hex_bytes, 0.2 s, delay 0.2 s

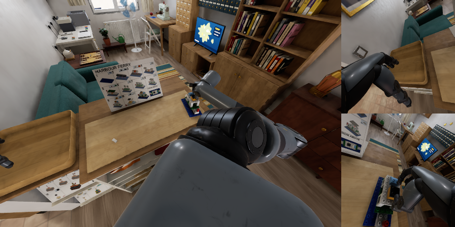R 165 517 581, -8 100 0, 2 0 100, 15, tips 17 24 107, 26 68 109, 6 44 72, -13 41 63. L -520 345 125, 0 100 0, 85 0 -53, 96, tips 17 13 122, 29 -106 123, 6 -107 125, -18 -107 121. Base. Head -58 51. Camera 657, 0 78 63, 100 0 0

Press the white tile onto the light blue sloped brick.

8058017E5800800800D107FF7EA7FF8018277FF800800800800800800800800800800800800000800800800800800800800800800800800800800800800800800
